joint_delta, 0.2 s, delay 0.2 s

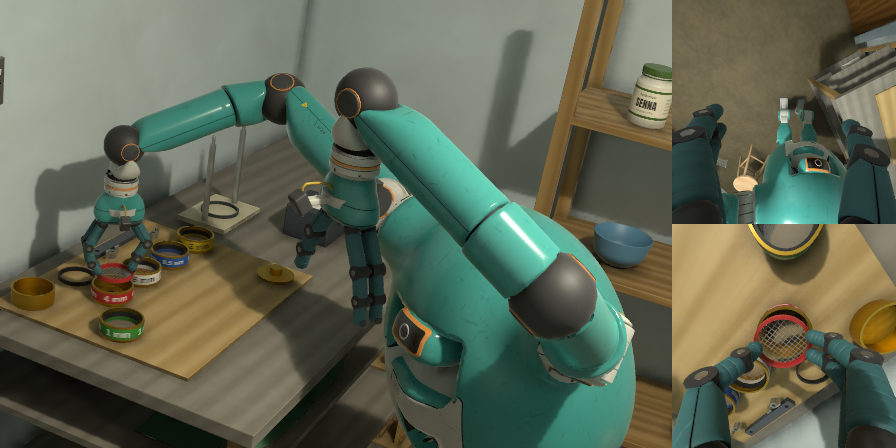R joints 67 114 -66 91 111 -70 7, 388 -598 879, -1 -1 -100, 98 -20 0, 47, tips 0 -33 145, 12 32 147, -12 32 147. L joints 140 60 -67 90 -57 115 -18, 424 121 1204, 0 0 -100, 0 -100 0, 126, tips 0 75 145, 12 -74 147, -12 -74 147. Torso joints 411. Base. Camera 1132 1057 1774, -55 -74 -39, -83 54 15

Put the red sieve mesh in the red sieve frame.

R498497499499499503501485t500505499i500495499m500496500 B500500500
